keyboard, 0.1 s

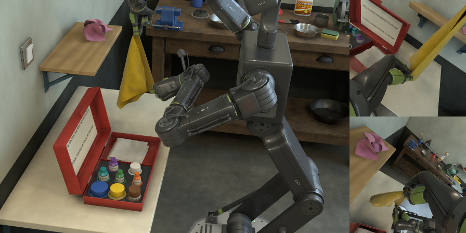R -109 720 1730, -1 100 0, 17 0 98, 0, tips 18 45 122, 23 58 125, 6 51 124, -10 43 56, -22 42 51. L -35 946 1708, -39 56 73, 80 -18 57, 0, tips 16 -42 126, 26 -51 126, 8 -49 127, -10 -43 56, -22 -42 51. Base. Camera 1965, 3 53 85, 100 -5 0

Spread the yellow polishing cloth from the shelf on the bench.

R> d1 w2 k1 L> d1 r1 s1
